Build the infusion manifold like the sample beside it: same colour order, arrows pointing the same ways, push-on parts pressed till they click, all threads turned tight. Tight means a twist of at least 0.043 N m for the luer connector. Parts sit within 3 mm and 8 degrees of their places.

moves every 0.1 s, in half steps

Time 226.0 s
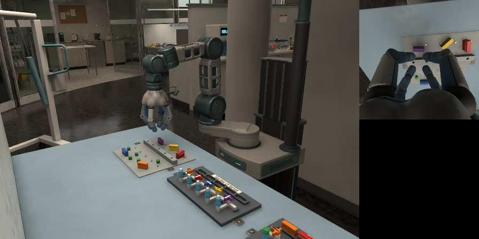C519 R471601529500600499471499404032t500475657i525500658m500525658r475500657e529525570

R498508501
R501504498
hold
hold
R500500500
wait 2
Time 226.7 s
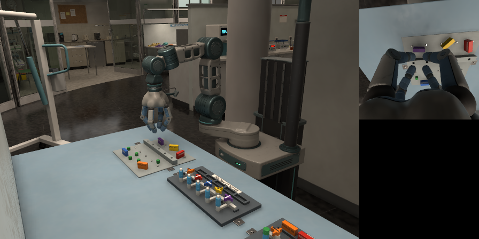C519 R471602529500600500471500404032t500475657i525500658m500525658r475500657e529526570

R510518505
R517536509
R516546510500502500500
R508546506
R505538503
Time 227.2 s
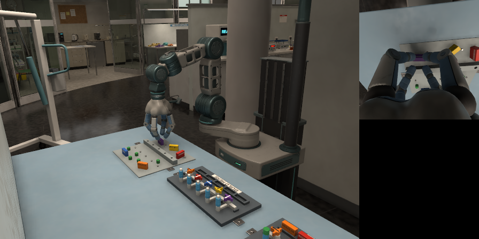C519 R473612531500600500471500404032t500475657i525500658m500525658r475500657e530525571

R502526501
R500516500
R500510500t500504500i495500500m500494500r505500500
R500506500
R500502500t500505500i494500500m500494500
